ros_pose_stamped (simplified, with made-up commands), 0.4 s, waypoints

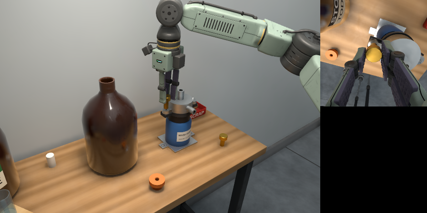R 730 225 196, 0 0 -100, 58 -82 0, 26. Base. Camera 50 493 584, 81 -30 -51, -33 -94 3
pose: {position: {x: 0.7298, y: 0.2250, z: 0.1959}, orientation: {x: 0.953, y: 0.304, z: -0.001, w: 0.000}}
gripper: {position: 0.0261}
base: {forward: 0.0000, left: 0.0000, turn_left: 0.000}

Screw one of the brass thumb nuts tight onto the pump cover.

pose: {position: {x: 0.7300, y: 0.2242, z: 0.1924}, orientation: {x: 0.994, y: 0.106, z: 0.000, w: 0.000}}
gripper: {position: 0.0003}
